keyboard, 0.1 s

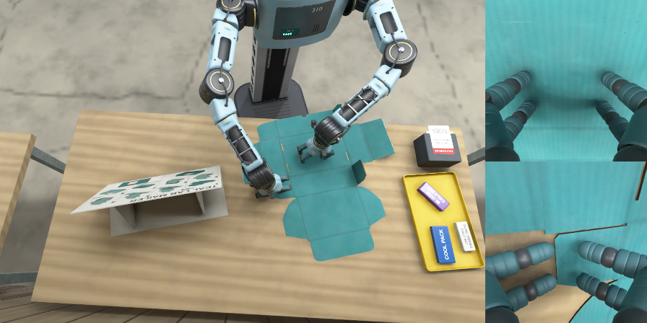R 123 1080 259, 29 96 5, 94 -29 18, 20, tips 18 -18 108, 19 18 109, -19 18 109, -19 -18 109. L 273 1062 389, 0 100 0, 98 0 19, 70, tips 18 43 129, 19 -43 129, -19 -43 129, -19 43 129. Base. Camera 1857, 0 95 32, 100 0 0

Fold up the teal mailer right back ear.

R> d2 r1 L> thumb 0 -1 1 middle 0 -2 1
